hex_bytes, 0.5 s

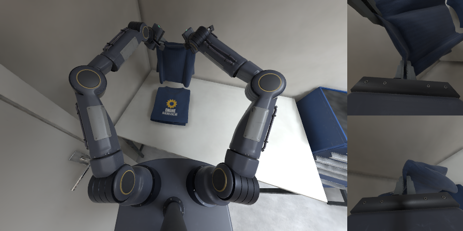R 83 342 728, -13 47 87, 60 74 -31, 8. L -64 341 746, 39 51 76, -62 76 -20, 6. Base. Head 0 57. Camera 1588, 0 84 54, 100 0 0

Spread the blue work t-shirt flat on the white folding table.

81C7DC7E67DF80F7C2ED080080180182E79C8BAEF7800800800800800
